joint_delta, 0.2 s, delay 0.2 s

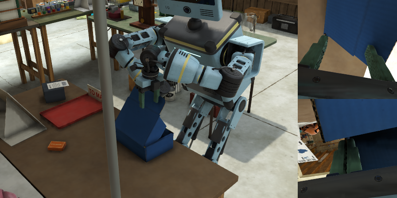R joints 124 5 -129 120 -164 103 134, 509 -40 104, 96 -4 -28, 4 100 0, 2. L joints 122 29 -76 87 94 -103 -33, 548 135 249, 2 -6 -100, -100 6 -2, 64. Torso joints 401. Base. Camera 1393 1074 956, -59 -65 -48, -74 68 -2

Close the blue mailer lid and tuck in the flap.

R505501500503501494496498 L515476434564514524591500 T499 B500500500
